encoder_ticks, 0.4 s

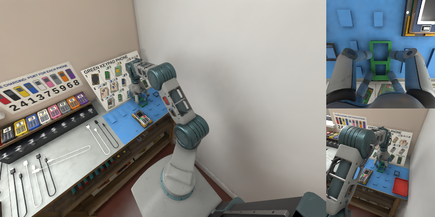R joints 54 -58 44 70 0 66 -50, 639 -102 28, 0 0 -100, 59 81 0, 67, tips 0 -43 158, 43 0 158, 0 43 158, -43 0 157. Torso joints 480. Base. Camera 4 119 666, 54 -37 -76, -57 -82 0
2668,1385,2545,2848,2044,2798,1478,67,0,-43,158,43,0,158,0,43,158,-43,0,157,480,0,0,2048

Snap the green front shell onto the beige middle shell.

2665,1388,2535,2846,2045,2810,1478,52,0,-38,156,36,0,156,0,36,156,-37,0,155,480,0,0,2048
